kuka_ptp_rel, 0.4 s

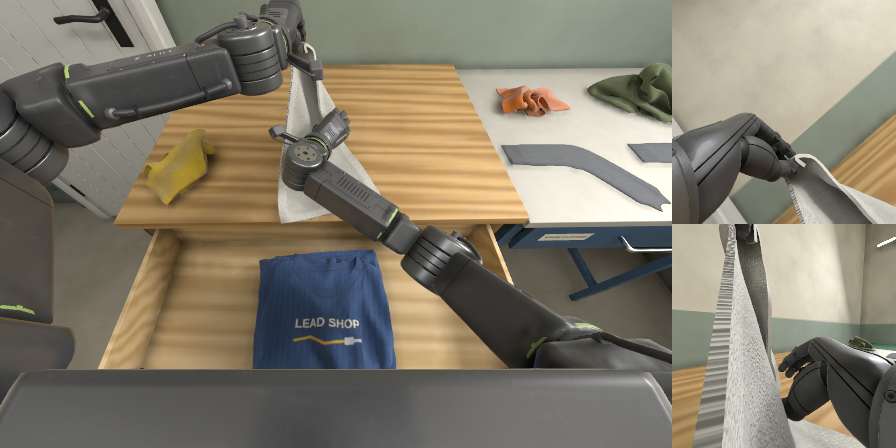R joints 46 -3 -57 74 140 80 -62, 668 26 235, 81 14 -57, 47 -75 47, 37, tips 12 15 104, 18 64 105, 4 64 105, -11 64 102, -23 66 92. L joints 94 35 -90 101 14 -58 83, 675 70 411, 70 -10 -71, -70 10 -71, 2, tips 14 -29 106, 18 -45 106, 3 -44 106, -11 -39 103, -23 -40 92. Torso joints 662. Base. Head 0 57. Camera 124 1 637, 54 0 -84, 0 -100 0

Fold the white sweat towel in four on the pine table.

R: PTP_REL {A1 4.90, A2 0.85, A3 -4.06, A4 -5.40, A5 5.01, A6 -1.40, A7 4.21}
R: GRIP(37.4)
L: PTP_REL {A1 0.15, A2 0.01, A3 0.04, A4 0.03, A5 0.19, A6 -0.04, A7 -0.11}
L: GRIP(0.0)
SET_torso({t1 -1.2})
